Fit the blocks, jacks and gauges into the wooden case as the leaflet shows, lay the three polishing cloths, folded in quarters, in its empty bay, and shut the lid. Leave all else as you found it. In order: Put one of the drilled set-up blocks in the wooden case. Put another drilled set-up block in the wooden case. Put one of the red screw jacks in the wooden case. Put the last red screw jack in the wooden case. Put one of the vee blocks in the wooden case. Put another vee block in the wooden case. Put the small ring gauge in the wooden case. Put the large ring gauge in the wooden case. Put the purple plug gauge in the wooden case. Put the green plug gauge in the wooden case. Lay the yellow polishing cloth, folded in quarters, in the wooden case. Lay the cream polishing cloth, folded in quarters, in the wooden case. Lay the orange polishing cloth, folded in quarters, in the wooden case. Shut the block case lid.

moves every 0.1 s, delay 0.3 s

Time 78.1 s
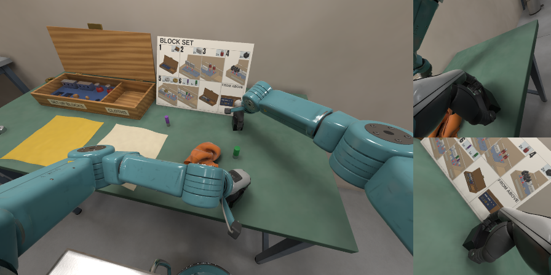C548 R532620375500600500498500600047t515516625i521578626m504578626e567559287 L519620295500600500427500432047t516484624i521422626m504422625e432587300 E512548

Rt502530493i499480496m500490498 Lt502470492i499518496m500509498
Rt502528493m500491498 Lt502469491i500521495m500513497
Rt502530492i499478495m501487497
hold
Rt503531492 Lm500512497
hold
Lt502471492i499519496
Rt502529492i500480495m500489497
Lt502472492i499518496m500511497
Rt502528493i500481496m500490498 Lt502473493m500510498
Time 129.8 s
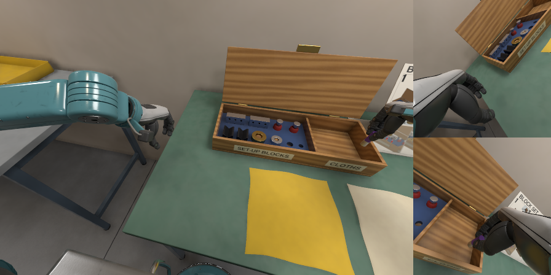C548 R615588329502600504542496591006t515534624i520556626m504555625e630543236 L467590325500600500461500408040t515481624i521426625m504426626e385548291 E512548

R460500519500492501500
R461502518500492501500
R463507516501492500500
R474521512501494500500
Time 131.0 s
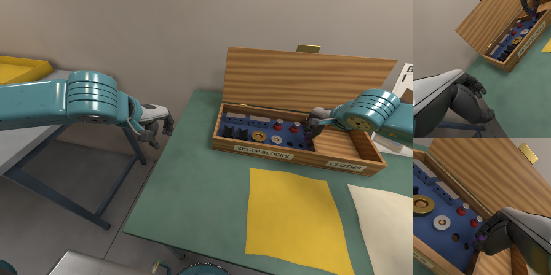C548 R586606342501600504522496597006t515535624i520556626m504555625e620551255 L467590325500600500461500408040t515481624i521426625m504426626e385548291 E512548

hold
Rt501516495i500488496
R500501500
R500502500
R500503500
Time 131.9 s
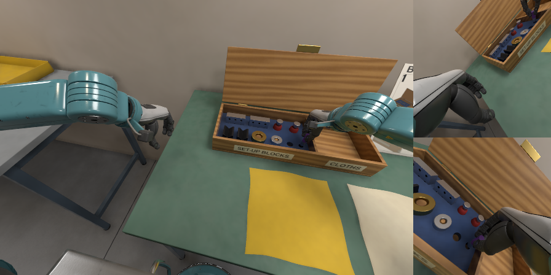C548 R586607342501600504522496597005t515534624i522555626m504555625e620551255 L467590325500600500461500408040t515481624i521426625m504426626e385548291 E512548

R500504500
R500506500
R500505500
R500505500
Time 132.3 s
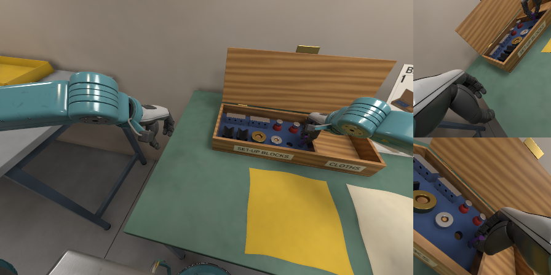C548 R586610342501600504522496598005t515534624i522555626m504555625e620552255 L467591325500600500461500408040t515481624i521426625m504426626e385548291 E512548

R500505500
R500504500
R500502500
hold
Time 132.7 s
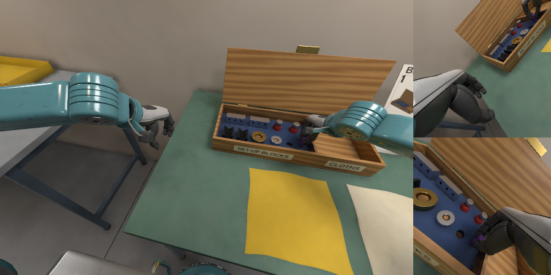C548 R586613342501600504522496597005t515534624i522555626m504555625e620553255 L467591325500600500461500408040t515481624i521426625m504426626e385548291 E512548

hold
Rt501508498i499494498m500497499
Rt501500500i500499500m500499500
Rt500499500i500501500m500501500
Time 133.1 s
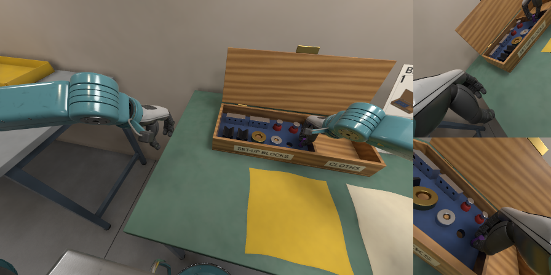C548 R586613342501600504522496597005t515534624i522555626m504555625e620553255 L467591325500600500461500408040t515481624i521426625m504426626e385548291 E512548

Rt500499500i500502500m500502500
Rt500498500i500502500m500503500
R500501499t500498500i500503500m500503500
Rt500492499i500512499m500510499
Rt500494500i499509499
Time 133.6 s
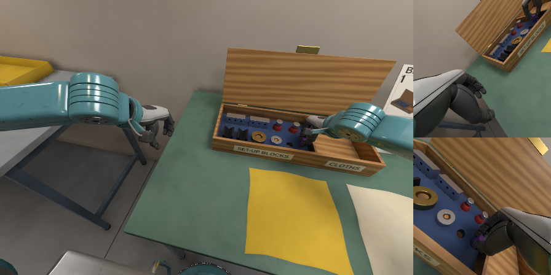C548 R586613342501600504522496597010t515532625i522557626m503557626e620553255 L467591325500600500461500408040t515481624i521426625m504426626e385548291 E512548

Rt500497500m501506500
hold
Rt500501500
R500499500
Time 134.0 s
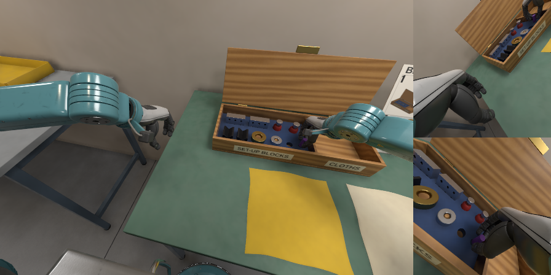C548 R586613342501600504522496597025t515526624i521566625m503566625e620553255 L467591325500600500461500408040t515481624i521426625m504426626e385548291 E512548

R500498500i500499500
R500496500
R500491500
R500485500
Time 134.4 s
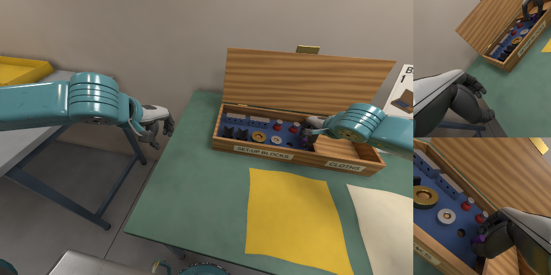C548 R586613342501600504522496597025t515527624i521567625m504567625e620553255 L467591325500600500461500408040t515481624i521426625m504426626e385548291 E512548

R500480500
R500476500
R500480500
R500490500
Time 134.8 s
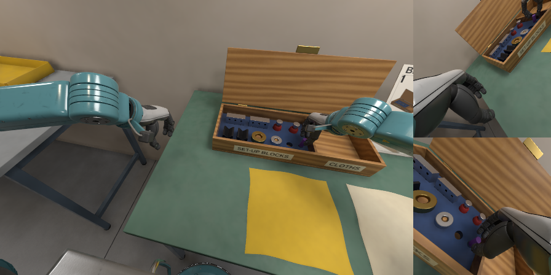C548 R586607342501600504522496597024t515527624i521566625m504567625e620551255 L467591325500600500461500408040t515481624i521426625m504426626e385548291 E512548

hold
hold
R502495499t500498500i500503500m500503500
R505490496t500492500i500508500m500508500
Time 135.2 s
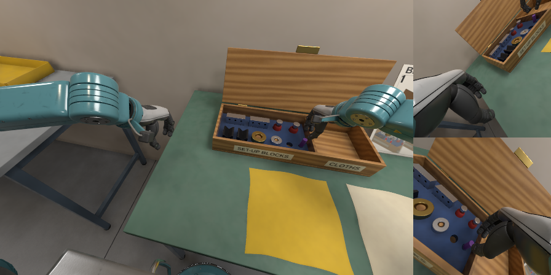C548 R586602342501600504522496597024t515527624i521566625m504567625e621549255 L467591325500600500461500408040t515481624i521426625m504426626e385548291 E512548

R510484493t500493500
R516481489500501500500
R526484485500504500500
R535490481500507500500
R539496480500508500500
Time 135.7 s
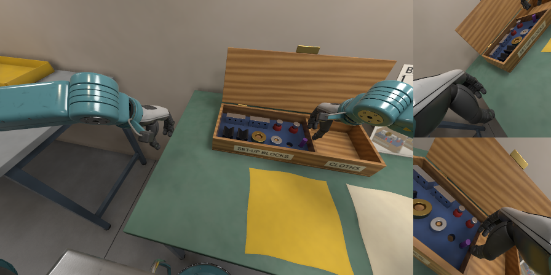C548 R589597340501600504522496597038t515520624i521573625m504574625e623546251 L467591325500600500461500408040t515481624i521426625m504426626e385548291 E512548

R540498480500509500500
R541500480499509500500
R541500480499509500500
R541500480500509500500
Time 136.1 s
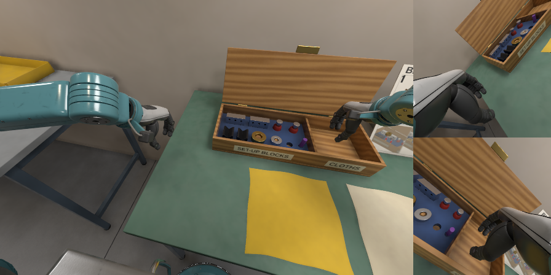C548 R604593332501600504531495595039t515520624i521574625m504575625e629545239 L467591325500600500461500408040t515481624i521426625m504426626e385548291 E512548

R541500479500509500500
R541500479500509500500
R541500480500509500500
R540500480500509500500
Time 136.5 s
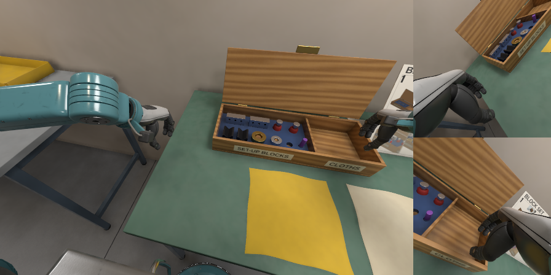C548 R621593323502600504544496590039t515520624i521574625m504575625e632545228 L467591325500600500461500408040t515481624i521426625m504426626e385548291 E512548

R540500480499509500500
R541500480499509499500
R541500480500509499500
R541500480500509500500
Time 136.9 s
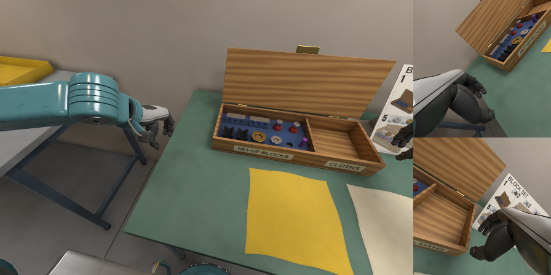C548 R639593314502600503555496583039t515520624i521574625m504575625e633544218 L467591325500600500461500408040t515481624i521426625m504426626e385548291 E512548

R541500480500509500500
R541500480500509500500
R540500480500509500500
R540500480500509500500
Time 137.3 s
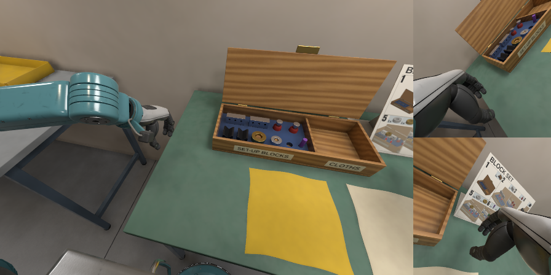C548 R656593306502600503566497575039t515520624i521574625m504575625e633544212 L467591325500600500461500408040t515481624i521426625m504426626e385548291 E512548

R541500480500509499500
R541500480500509499500
R540500480500508500500
R534500483500507500500
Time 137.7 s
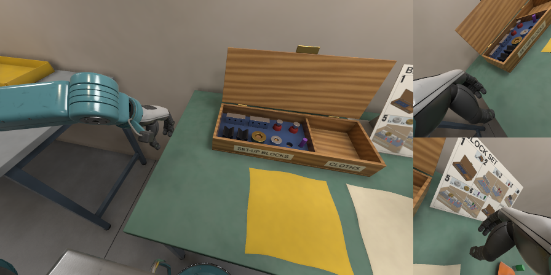C548 R673593297502600502575497566039t515520624i521574625m504575625e633544210 L467591325500600500461500408040t515481624i521426625m504426626e385548291 E512548

R526500487500506499500
R517500492500504499500
R511500495500503499500
R506500497
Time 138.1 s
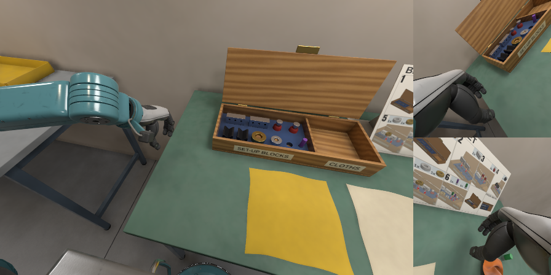C548 R689593289502600502582497557039t515520624i521574625m504575625e633544210 L467591325500600500461500408040t515481624i521426625m504426626e385548291 E512548

R502500499
hold
hold
B499497500
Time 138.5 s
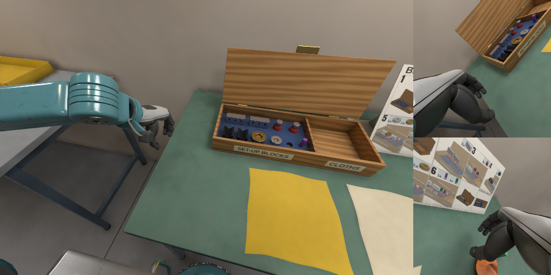C548 R693593287503600502584496554039t515520624i521574625m504575625e633544211 L467591325500600500461500408040t515481624i521426625m504426626e385548291 E512548

B496487500
B492474499
R503502498500500501500 L503499498500500500500 B489461499
B486451499
B484445499
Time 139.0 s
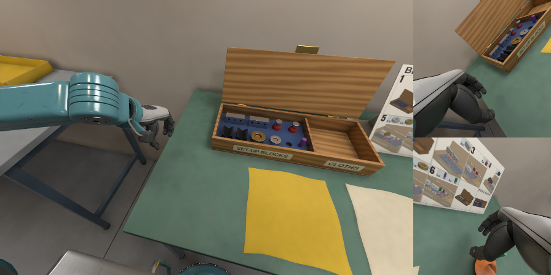C548 R693593287504600502584496554039t515520624i521574625m504575625e636544209 L468591325500600500461500408040t515481624i521426625m504426626e388548290 E512548

R500500500 L500499500 B483443499
B484445499
B486450499
B488459499
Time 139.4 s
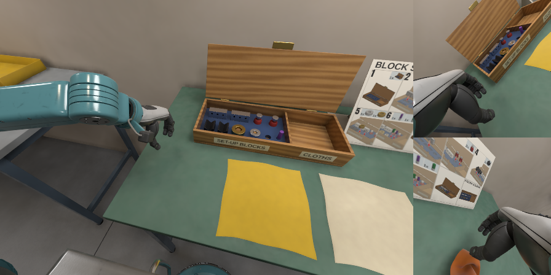C548 R693593287503600502584496554039t515520624i521574625m504575625e636544209 L467591325500600500461500408040t515481624i521426625m504426626e388548290 E512548

B491470499
B495483499
hold
hold
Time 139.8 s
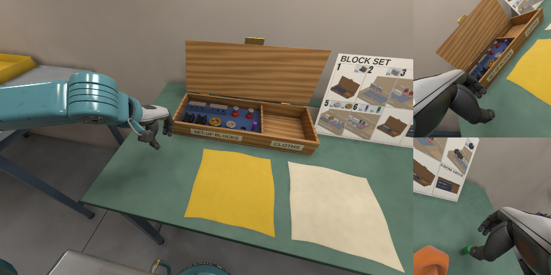C548 R693594287503600502584497554039t515520624i521574625m504575625e633544210 L467591325500600500461500408040t515481624i521426625m504426626e385548291 E512548

hold
hold
hold
hold
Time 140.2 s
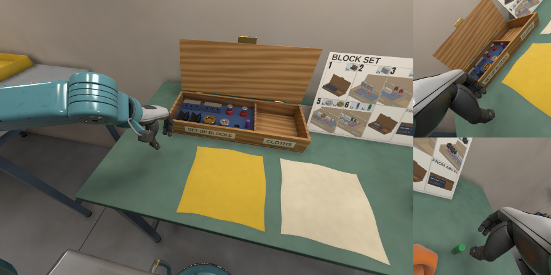C548 R693593287503600502584496554039t515520624i521574625m504575625e633544211 L467591325500600500461500408040t515481624i521426625m504426626e385548291 E512548

hold
hold
hold
R500503500
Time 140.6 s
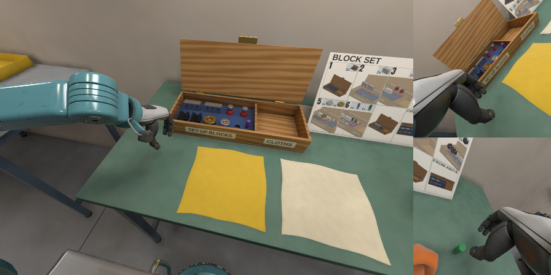C548 R693593287503600502584496554039t515520624i521574625m504575625e633544211 L467591325500600500461500408040t515481624i521426625m504426626e385548291 E512548

R500506500
R500510501
R499514501
R499519501
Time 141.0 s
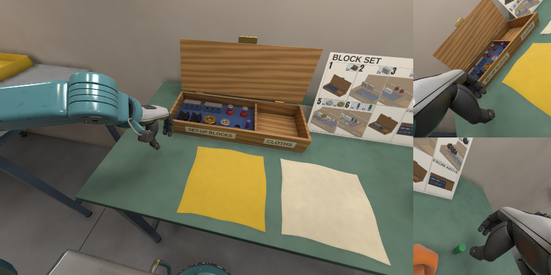C548 R693594287503600502584496554039t515520624i521574625m504575625e633544211 L467591325500600500461500408040t515481624i521426625m504426626e385548291 E512548

R500521500
R500519500
R500515500
R500510500
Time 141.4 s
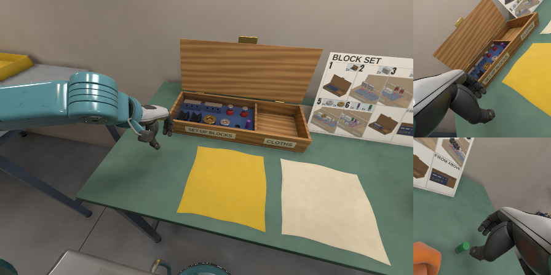C548 R693601288503600502584497554039t515520624i521574625m504575625e633545212 L467591325500600500461500408040t515481624i521426625m504426626e385548291 E512548

R500507500
hold
hold
hold
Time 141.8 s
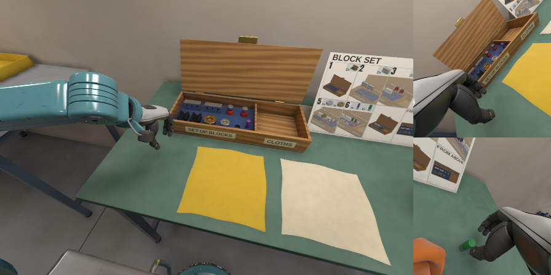C548 R693606288503600502584497554039t515520624i521574625m504575625e633546212 L467591325500600500461500408040t515481624i521426625m504426626e385548291 E512548

R499502500
R498505500500499500500
R498509500
R498512501
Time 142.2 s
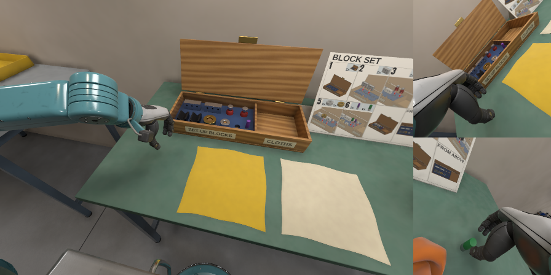C548 R693607288503600502584496554039t515520624i521574625m504575625e633546213 L467591325500600500461500408040t515481624i521426625m504426626e385548291 E512548

R499514501
R499513500
R500510500
R500506500
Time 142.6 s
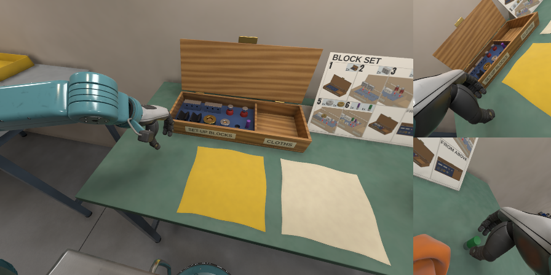C548 R692612288503600502584497555039t515520624i521574625m504575625e633547213 L467591325500600500461500408040t515481624i521426625m504426626e385548291 E512548

hold
hold
hold
R500500500t500507500i500494500m500494500
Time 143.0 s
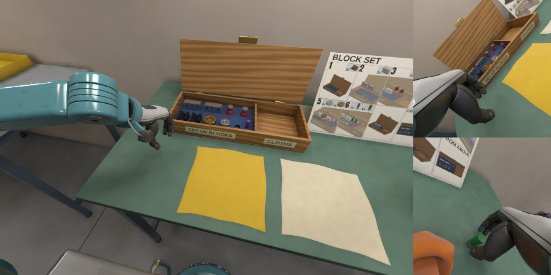C548 R692615288503600502584497555039t515520624i521574625m504575625e633548214 L467591325500600500461500408040t515481624i521426625m504426626e385548291 E512548

Rt500513500i500489500m500488500
Rt500513500i500488500m500488500
Ri500491500m500491500
Rt501504499i500496499m500498499
Rt501510496i500494497m500497498
Rt502517494i500491496m500496497
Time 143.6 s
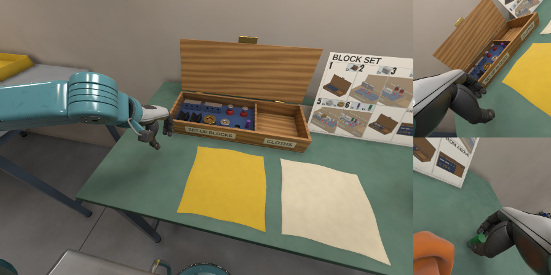C548 R692615288503600502584496555017t515531625i521563626m504563626e633548214 L467591325500600500461500408040t515481624i521426625m504426626e385548291 E512548

Rt501514495i500492497m500496498
Rt501510497i499493498
hold
hold
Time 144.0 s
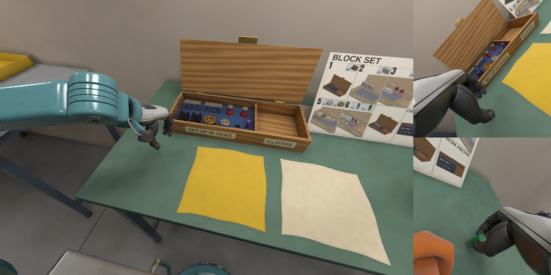C548 R692615288503600502584497555013t515534624i521561625m504563625e633548214 L467591325500600500461500408040t515481624i521426625m504426626e385548291 E512548

hold
hold
hold
hold
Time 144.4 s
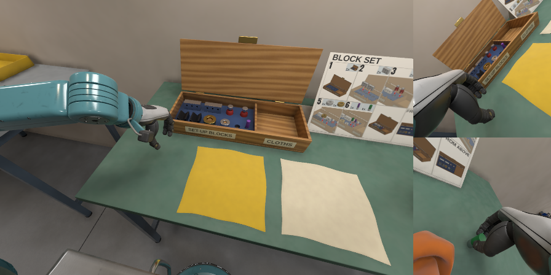C548 R692615288503600502584497555014t515534624i521562625m504563625e633548214 L467591325500600500461500408040t515481624i521426625m504426626e385548291 E512548

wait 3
R500495500
R500488500
R500479500
R500472500
R500463500t500511497i500492498m501495499
R498458500t500513496i500491497m501495498
R490460505500499500500t501515495i500490497m500494498
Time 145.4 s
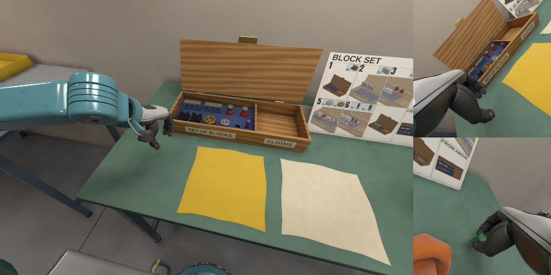C548 R692609288503600502584496555013t515534624i521562625m504563625e633546212 L467591325500600500461500408040t515481624i521426625m504426626e385548291 E512548

R480466510500497500500
R470479515500495500500t502516495i499490497m500493498
R464492518500494500500
R460499520500494501500
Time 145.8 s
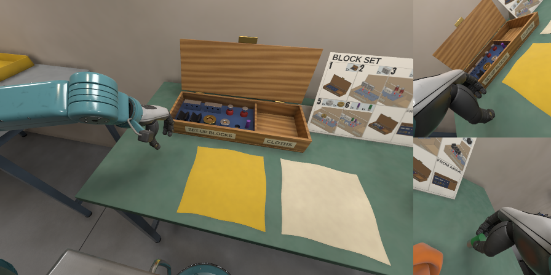C548 R689592289503600502583496556013t514534624i522560625m504562625e633544210 L467591325500600500461500408040t515481624i521426625m504426626e385548291 E512548

R459500520500494501500
R459500520500494500500
R460500520500494500500
R460501520500494501500
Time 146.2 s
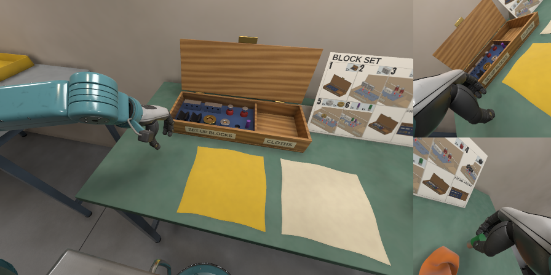C548 R674589297503600502578496562013t514534624i521560625m504562626e633544210 L467591325500600500461500408040t515481624i521426625m504426626e385548291 E512548

R460501521500494501500
R460500520500494500500e500499515
R459499520500494500500
R459499520500494500500
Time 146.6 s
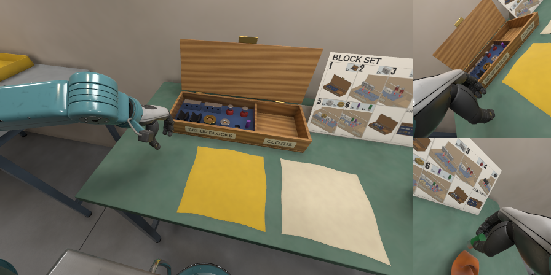C548 R656589306502600503572496569013t514534624i521560625m504562626e633545215 L467591325500600500461500408040t515481624i521426625m504426626e385548291 E512548

R460501520500494501500
R460500520500494501500
R460500520500494500500
R460500520500494500500
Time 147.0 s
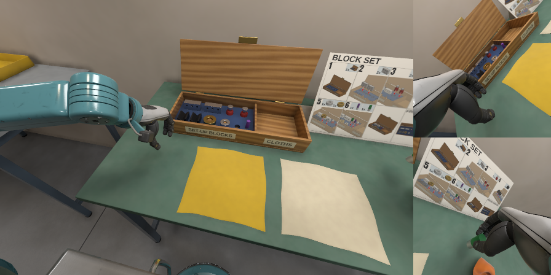C548 R639589314503600503566496575013t514534624i521560625m504562626e632545223 L467591325500600500461500408040t515481624i521426625m504426626e385548291 E512548

R459500520500494500500
R459500520500493500500
R460500520500494500500e491500528
R460500520500494500500e490499528
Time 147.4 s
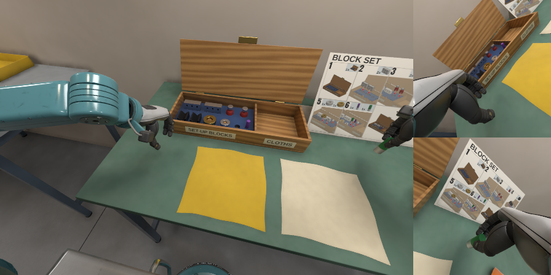C548 R622589323502600503559496580013t514534624i521560625m504562626e630547233 L467591325500600500461500408040t515481624i521426625m504426626e385548291 E512548

R460499520500494500500
R459500520500494500500
R460499520500494500500
R460499520500494500500
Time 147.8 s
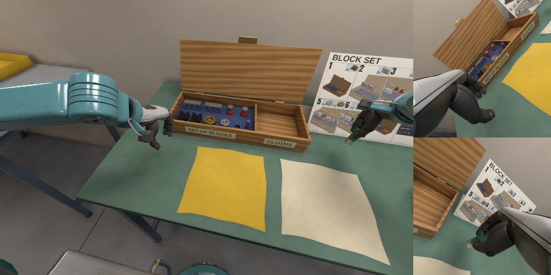C548 R605589331502600503552496586013t514534624i521560625m504562626e626547246 L467591325500600500461500408040t515481624i521426625m504426626e385548291 E512548

R460499520500494501500
R460500520500494500500
R460500519501494500500
R459500519501494500500
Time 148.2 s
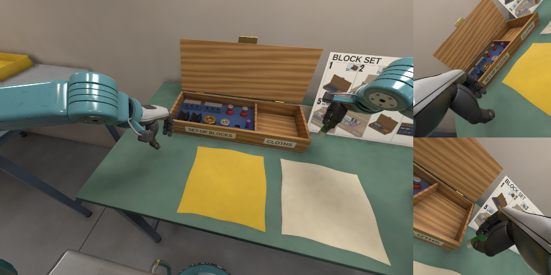C548 R588589340502600503544497590013t514534624i521560625m504562626e618547258 L467591325500600500461500408040t515481624i521426625m504426626e385548291 E512548

R459500520500494500500
R460500520500494500500
R460500520500494500500t503516495m501493497
R460500520501494500500
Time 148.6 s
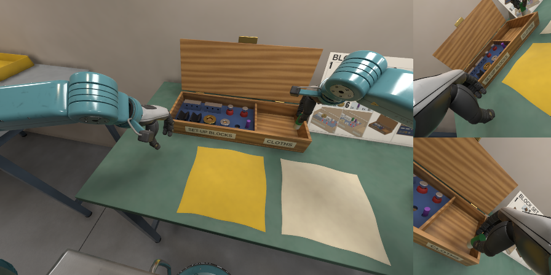C548 R570589348501600503536496593013t514534624i521560625m504562626e608548270 L467591325500600500461500408040t515481624i521426625m504426626e385548291 E512548

R459500520501493500500
R459499519501493500500
R460499519500494501500
R460502520500494501500
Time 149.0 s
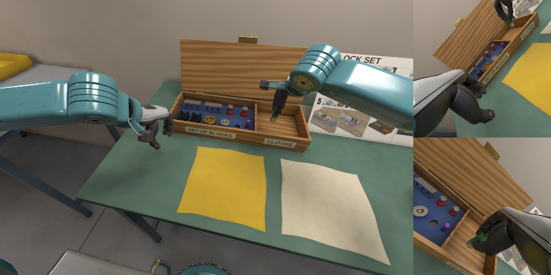C548 R553589357501600503527497596013t515534624i521560625m504562625e595547279 L467591325500600500461500408040t515481624i521426625m504426626e385548291 E512548

R463507519501495500500
R474521513501496500500
R486534506
R495536502
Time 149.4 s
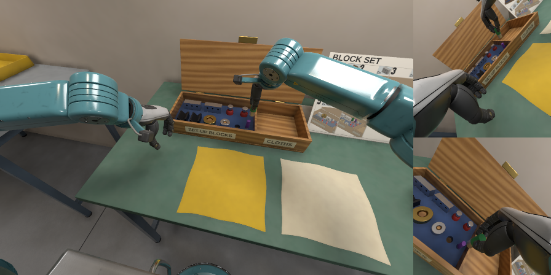C548 R536590366500600503518497598013t515534624i521560625m504562625e579547286 L467591325500600500461500408040t515481624i521426625m504426626e385548291 E512548

R499529501
R500520500
R500512500
R500506499
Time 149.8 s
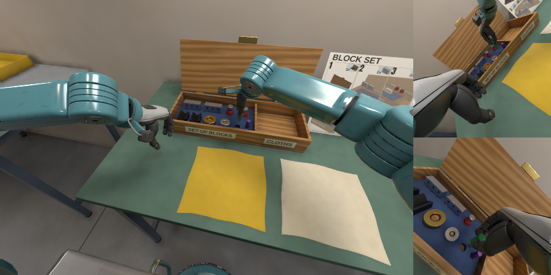C548 R530602368500600503516497599013t515534624i521560625m504562625e575554287 L467591325500600500461500408040t515481624i521426625m504426626e385548291 E512548

hold
R501500500
hold
hold
